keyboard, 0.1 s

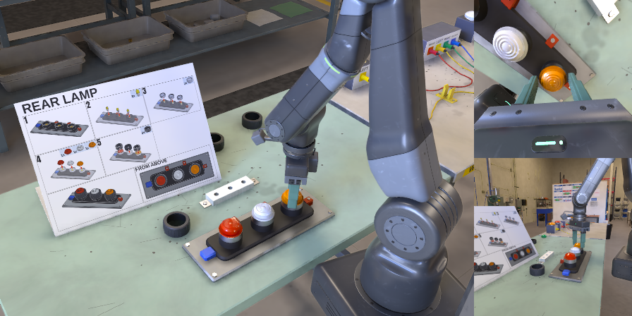R 146 769 900, 0 100 0, 10 0 99, 55. Base. Camera 1700, 1 60 80, 100 -2 0

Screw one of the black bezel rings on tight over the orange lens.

> r8
